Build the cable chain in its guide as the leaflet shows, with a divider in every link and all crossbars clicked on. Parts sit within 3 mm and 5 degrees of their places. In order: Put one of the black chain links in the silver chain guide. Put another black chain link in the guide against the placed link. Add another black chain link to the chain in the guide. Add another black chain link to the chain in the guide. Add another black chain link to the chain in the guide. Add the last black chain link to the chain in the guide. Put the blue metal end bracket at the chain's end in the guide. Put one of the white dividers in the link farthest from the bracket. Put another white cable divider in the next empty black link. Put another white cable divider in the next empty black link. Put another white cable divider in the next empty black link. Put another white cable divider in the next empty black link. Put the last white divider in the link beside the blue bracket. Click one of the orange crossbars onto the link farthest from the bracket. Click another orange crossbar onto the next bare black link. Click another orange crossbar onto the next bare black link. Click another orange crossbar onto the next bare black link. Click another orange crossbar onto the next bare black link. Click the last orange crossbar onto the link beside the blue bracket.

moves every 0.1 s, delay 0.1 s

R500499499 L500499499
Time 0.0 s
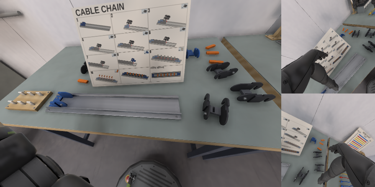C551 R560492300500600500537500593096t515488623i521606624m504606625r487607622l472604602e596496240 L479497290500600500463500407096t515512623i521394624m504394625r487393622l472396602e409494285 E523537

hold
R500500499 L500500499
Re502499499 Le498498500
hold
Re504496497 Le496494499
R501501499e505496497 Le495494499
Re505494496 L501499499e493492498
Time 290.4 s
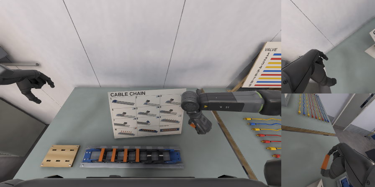C548 R578630304506599510577502437035t515511625i515578625m507545563r490542556l478542551e620555291 L401573316500600501501501400048t515497624i515410626m507457574r490460566l478461560e365553228 E500548

R449503476504524497500t501531494r500501499e464513531
R448502476504524497500
R448503476503524496500
R447503477503523496500
R446503477503522496500
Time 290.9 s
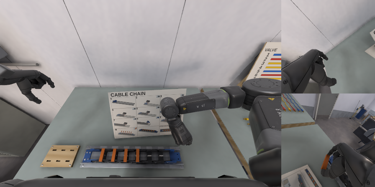C548 R550632290519597513542504409035t515511625i515578625m507545563r490543556l478542551e597563308 L401573316500600500501500400048t515497624i515410626m507457574r490460566l478461560e365553228 E500548

R446503476502521497500
R449503477501519497500
R451504478501517497500
R458504481501514498500
R465503484501510499500e469515503
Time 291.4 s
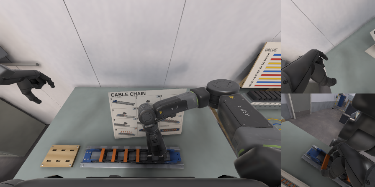C548 R527633279530595509513505401035t514511625i515578625m507545563r490543556l478542551e579570314 L401573316500600500501500400048t515497624i515410626m507457574r490460566l478461560e366553228 E500548

R473503488501507500500e476513501
R481503491500505500500e482510500
R490503495
R496503498
R499503500
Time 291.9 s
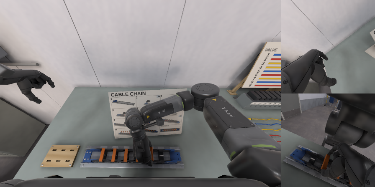C548 R514635273533594506501506400035t514511625i515578625m507545563r490543556l478542551e568575314 L402573316500600501501501400048t515497624i515410626m507457574r490460566l478461560e366553228 E500548

hold
R501501500
hold
hold
hold
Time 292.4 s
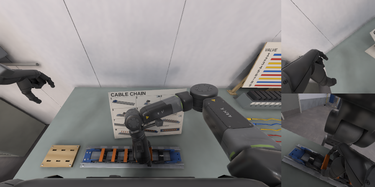C548 R514636273532595506501506400035t514511625i515578625m507545563r490543556l478542551e567576314 L402573316500600501501501400048t515497624i515410626m507457574r490460566l478461560e366553228 E500548

hold
hold
R502499500
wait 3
R501505500501501500500
R501510501501502500500
R501512501
